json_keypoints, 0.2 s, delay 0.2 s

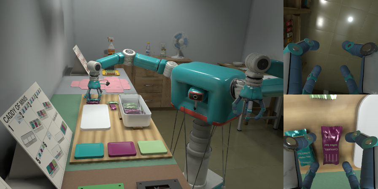R 561 -463 827, 1 0 -100, 97 23 1, 69, tips 0 -41 123, 41 0 123, 0 41 123, -41 0 123. L 335 443 990, 0 0 -100, -85 -52 0, 57, tips 0 35 123, 35 0 123, 0 -35 123, -35 0 123. Base. Camera 1208 865 1323, -59 -75 -30, -80 60 5
{"right": {"points": [559.9, -463.2, 947.3, 517.9, -473.4, 826.8, 604.6, -452.5, 827.9], "thumb": [0.0, -41.2, 123.0], "index": [41.1, 0.0, 123.1], "middle": [0.0, 41.4, 123.1], "ring": [-41.4, 0.0, 123.1]}, "left": {"points": [335.2, 443.3, 1109.6, 302.0, 423.2, 989.8, 367.3, 463.2, 989.5], "thumb": [0.0, 34.9, 123.1], "index": [35.0, 0.0, 123.0], "middle": [0.0, -35.1, 122.9], "ring": [-35.3, 0.0, 123.4]}, "base": [0.0, 0.0, 0.000]}

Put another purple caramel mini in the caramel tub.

{"right": {"points": [563.8, -463.8, 923.1, 522.8, -474.2, 802.7, 607.1, -453.1, 803.6], "thumb": [0.0, -40.1, 123.6], "index": [40.3, 0.0, 122.8], "middle": [0.0, 40.5, 122.8], "ring": [-40.5, 0.0, 122.8]}, "left": {"points": [335.4, 443.3, 1109.5, 302.3, 423.2, 989.7, 367.5, 463.2, 989.4], "thumb": [0.0, 34.4, 123.1], "index": [35.1, 0.0, 123.0], "middle": [0.0, -35.5, 123.7], "ring": [-34.9, 0.0, 123.3]}}
